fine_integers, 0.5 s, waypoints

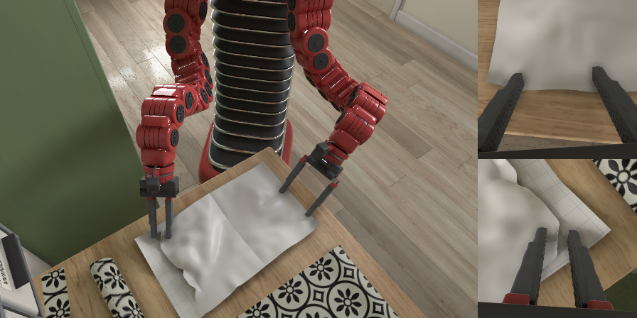R 765 -88 837, 63 9 -77, 16 -99 1, 24. L 606 220 815, 60 -45 -66, -60 -80 0, 80. Camera 1039 149 1595, -56 -10 -82, -19 98 0
76504,-8755,83677,-29060,-2298,-10391,2397,60582,21951,81507,25142,-8320,11344,7993

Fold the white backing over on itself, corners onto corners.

76916,-8639,83280,-28996,-2377,-10471,2400,60580,22055,80508,25331,-8383,11034,8000
